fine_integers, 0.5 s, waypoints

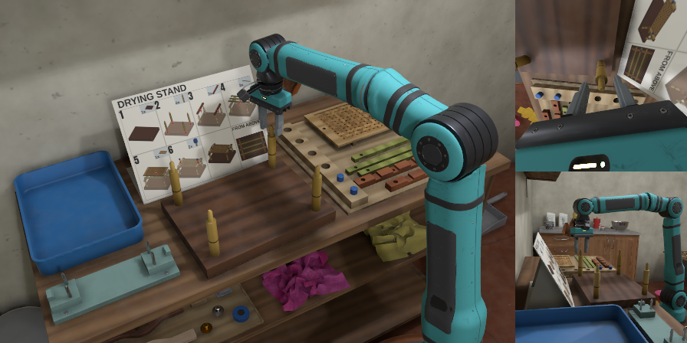R 718 91 176, 0 0 -100, 95 32 0, 45. Base. Camera -347 675 975, 70 -35 -62, -48 -88 -4
71777,9095,17646,18320,25509,63,4480,0,0,0

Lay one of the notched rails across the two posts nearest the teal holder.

68916,3821,20646,18219,25615,-26,4480,-57,0,1
